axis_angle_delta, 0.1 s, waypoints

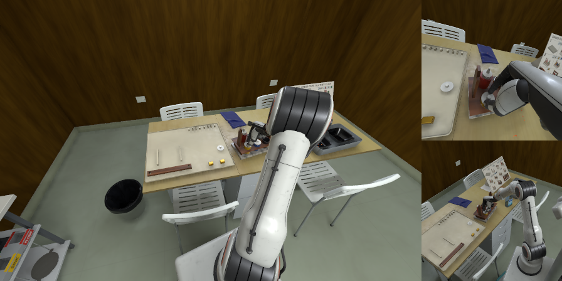R 576 -377 105, 15 24 -96, 83 -56 -1, 10, tips 21 43 177, 22 85 178, 9 64 89, -15 61 80, -31 59 72. Base. Head -24 43. Camera 16 122 794, 66 -29 -69, -40 -91 0

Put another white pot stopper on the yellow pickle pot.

position: -0.1 0.2 0.1; rotation: 0.65 0.75 0.13 0.4; gripper: 0.0; thumb: 0.2 2.0 -0.6; index: 0.3 -1.6 -0.5; middle: 0.0 -0.2 0.2; ring: 0.0 0.0 0.0; little: 0.1 -0.1 0.0
base: 0.0 0.0 0.0
head: -0.1 0.0
